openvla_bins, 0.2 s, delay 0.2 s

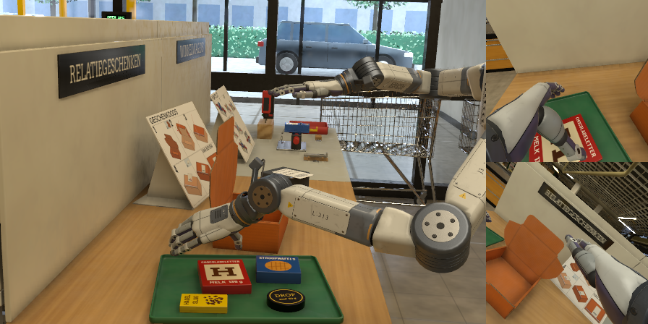R 158 -123 1711, -50 85 13, -86 -47 -21, 29, tips 59 102 75, 26 141 100, 4 152 103, -17 143 99, -39 121 86. L -78 176 1335, -14 69 71, 99 7 13, 96, tips 15 21 118, 21 -115 119, 4 -115 120, -12 -116 116, -28 -113 96. Base. Camera 538, 3 -98 -22

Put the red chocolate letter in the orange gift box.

128 128 128 128 128 128 79 128 128 128 128 128 128 128 128 128 128 128 128 128 128 128 144 140 121 126 123 128 255 128 126 130 128 131 130 128 131 130 128 129 129 128 130 129 128 128 128
